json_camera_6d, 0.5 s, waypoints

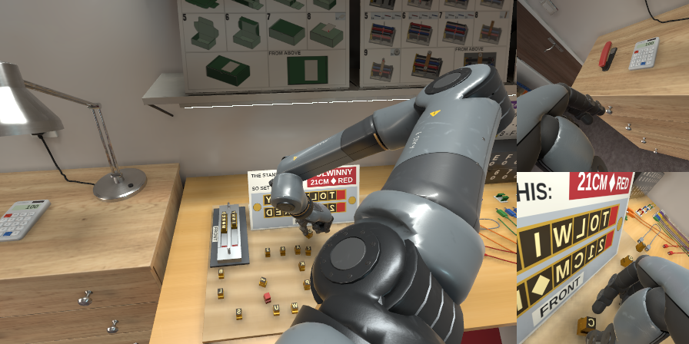R 160 174 713, 0 79 61, 95 -20 26, 9, tips 17 28 123, 25 64 125, 6 44 75, -13 40 67. L -534 200 254, 0 79 61, 78 38 -50, 96, tips 17 13 122, 29 -106 123, 6 -107 125, -18 -107 121. Base. Head -51 38. Camera 1496, 0 -79 -61
{"right": {"position": [0.160, 0.174, 0.713], "rotation": [-0.325, -0.575, 0.751, 0.946, -0.199, 0.257], "gripper": 0.009, "thumb": [0.017, 0.028, 0.123], "index": [0.025, 0.064, 0.125], "middle": [0.006, 0.044, 0.075], "ring": [-0.013, 0.040, 0.067]}, "left": {"position": [-0.534, 0.200, 0.254], "rotation": [0.632, -0.472, 0.615, 0.775, 0.385, -0.501], "gripper": 0.096, "thumb": [0.017, 0.013, 0.122], "index": [0.029, -0.106, 0.123], "middle": [0.006, -0.107, 0.125], "ring": [-0.018, -0.107, 0.121]}, "base": [0.000, 0.000, 0.000], "head": [-0.888, 0.656]}

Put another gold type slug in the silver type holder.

{"right": {"position": [0.160, 0.184, 0.724], "rotation": [-0.319, -0.578, 0.752, 0.948, -0.194, 0.252], "gripper": 0.010, "thumb": [0.017, 0.028, 0.123], "index": [0.025, 0.065, 0.125], "middle": [0.006, 0.044, 0.075], "ring": [-0.013, 0.040, 0.066]}, "left": {"position": [-0.534, 0.200, 0.254], "rotation": [0.632, -0.472, 0.615, 0.775, 0.385, -0.501], "gripper": 0.096, "thumb": [0.017, 0.013, 0.122], "index": [0.029, -0.106, 0.123], "middle": [0.006, -0.107, 0.125], "ring": [-0.018, -0.107, 0.121]}, "base": [0.000, 0.000, 0.000], "head": [-0.886, 0.656]}
